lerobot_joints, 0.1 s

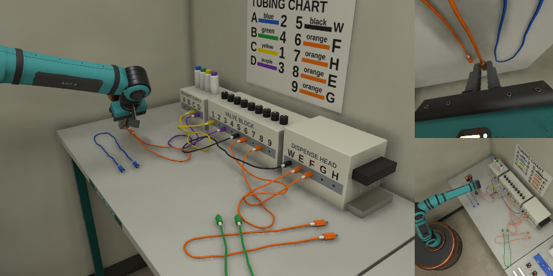R joints 9 11 97 39 76 -102, 772 22 908, 9 60 -79, -99 14 0, 13. Camera 196 -1045 1384, 61 68 -42, 73 -68 -3
{"j1.pos": 9.3, "j2.pos": 11.4, "j3.pos": 96.6, "j4.pos": 39.0, "j5.pos": 76.3, "j6.pos": -102.3, "grip.pos": 12}

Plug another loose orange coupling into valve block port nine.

{"j1.pos": 12.2, "j2.pos": 10.0, "j3.pos": 93.7, "j4.pos": 38.9, "j5.pos": 76.1, "j6.pos": -95.1, "grip.pos": 0}
